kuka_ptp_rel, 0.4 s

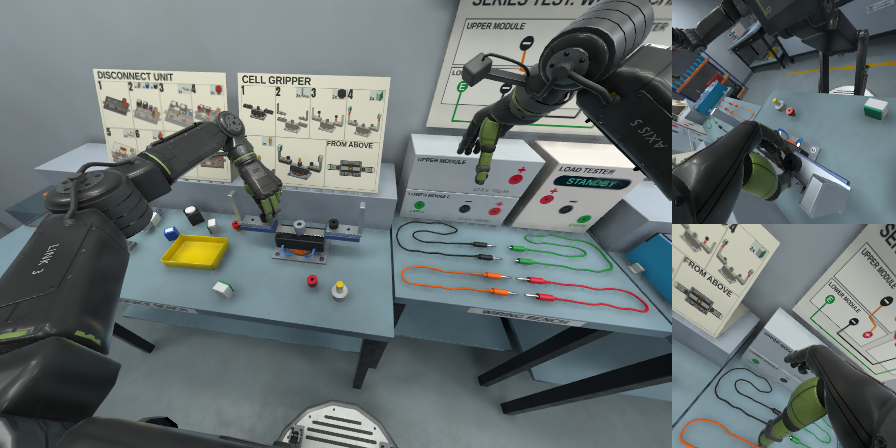R joints 97 41 -64 94 -112 96 -133, 557 -201 302, 0 0 -100, 100 0 0, 96, tips 15 -12 123, 21 106 124, 4 106 125, -13 107 122, -28 104 102. L joints 90 36 -89 49 125 -102 -106, 537 267 122, 0 0 -100, 54 84 0, 13, tips 11 -34 123, 24 -67 126, 5 -56 122, -10 -43 56, -22 -41 51. Torso joints 408. Base. Camera 111 10 530, 71 11 -70, 15 -99 0

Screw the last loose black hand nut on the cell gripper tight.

R: PTP_REL {A1 -0.09, A2 -0.24, A3 -0.11, A4 -0.95, A5 -0.07, A6 -0.34, A7 -0.60}
L: PTP_REL {A1 -0.20, A2 0.48, A3 0.59, A4 0.16, A5 0.88, A6 2.86, A7 3.32}
L: GRIP(29.0)
L: SET_thumb({thumb_x 1.0, thumb_y 7.2, thumb_z 0.8})
L: SET_index({index_x 0.2, index_y -6.2, index_z 0.6})
L: SET_middle({middle_x -0.3, middle_y -5.5, middle_z 0.5})
SET_torso({t1 -1.0})
SET_base({forward -0.6, left 0.1, turn_left 0.11})
